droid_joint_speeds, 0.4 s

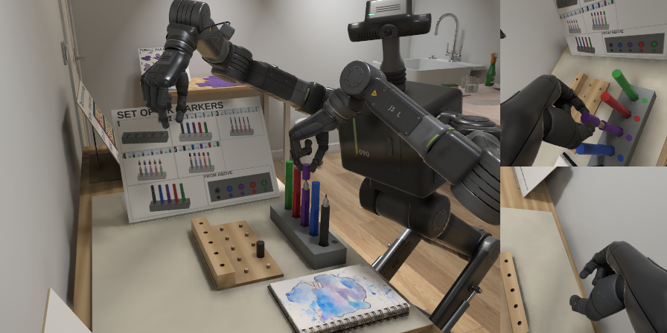R joints 129 23 -86 61 -84 79 -165, 649 -99 314, 0 0 -100, 89 45 0, 17, tips 15 25 124, 15 69 126, 6 44 74, -10 40 66, -21 39 60. L joints 105 37 -60 125 88 -84 37, 401 38 195, 1 -2 -100, -61 80 -2, 3, tips 16 -35 124, 16 -60 125, 7 -45 63, -10 -43 56, -22 -42 51. Torso joints 150. Base. Camera 1026 709 536, -54 -77 -35, -81 58 -2

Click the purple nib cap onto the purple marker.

[0.00, 0.00, 0.00, 0.00, 0.00, 0.00, 0.00, 0.82, 0.000, 0.000, 0.000, 0.000, 0.000, 0.000, 0.000, 0.000, 0.000, 0.000, 0.000, 0.000, 0.000, 0.000, 0.000, -0.05, 0.01, -0.03, 0.04, -0.06, 0.03, 0.01, 1.00, 0.000, 0.000, 0.000, 0.000, 0.000, 0.000, 0.000, 0.000, 0.000, 0.000, 0.000, 0.000, 0.000, 0.000, 0.000, 0.000, 0.000, 0.000, 0.000]
